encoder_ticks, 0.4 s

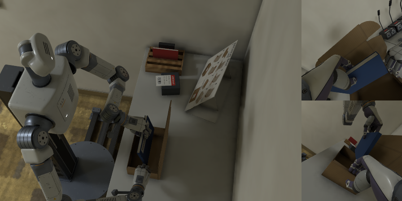R joints 23 37 -37 80 107 -67 -88, 472 -137 86, 1 43 -90, -1 90 43, 27, tips 15 26 124, 21 68 125, 4 68 125, -12 67 122, -28 69 109. L joints 33 18 -67 124 -14 -100 66, 463 10 229, 31 0 -95, -95 -2 -31, 10, tips 15 -33 124, 24 -58 125, 6 -58 125, -10 -42 56, -22 -41 51. Torso joints 770. Camera 686 -720 1793, -13 51 -85, 98 20 -3
2305,2469,1629,2962,3260,1290,1048,27,15,26,124,21,68,125,4,68,125,-12,67,122,-28,69,109,2424,2255,1286,3463,1891,913,2799,10,15,-33,124,24,-58,125,6,-58,125,-10,-42,56,-22,-41,51,770

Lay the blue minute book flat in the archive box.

2309,2465,1621,2952,3248,1292,1052,25,15,26,124,21,68,125,4,65,126,-12,67,121,-28,69,109,2395,2282,1242,3433,1793,991,2850,0,17,-53,116,22,-48,121,5,-49,120,-11,-42,57,-21,-41,52,769
